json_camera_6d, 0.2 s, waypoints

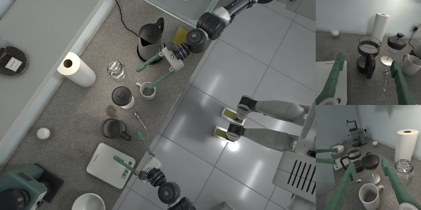R -53 -115 817, -82 54 18, -53 -84 12, 71. L -126 177 835, -68 -59 43, 69 -72 10, 124. Camera 1012, 0 -14 -99
{"right": {"position": [-0.053, -0.115, 0.817], "rotation": [-0.219, 0.000, -0.976, -0.530, -0.839, 0.119], "gripper": 0.071}, "left": {"position": [-0.126, 0.177, 0.835], "rotation": [-0.252, -0.364, -0.897, 0.690, -0.717, 0.097], "gripper": 0.124}}

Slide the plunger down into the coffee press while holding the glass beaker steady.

{"right": {"position": [-0.055, -0.114, 0.818], "rotation": [-0.220, 0.000, -0.976, -0.530, -0.839, 0.120], "gripper": 0.071}, "left": {"position": [-0.127, 0.175, 0.836], "rotation": [-0.253, -0.364, -0.896, 0.689, -0.718, 0.097], "gripper": 0.124}}
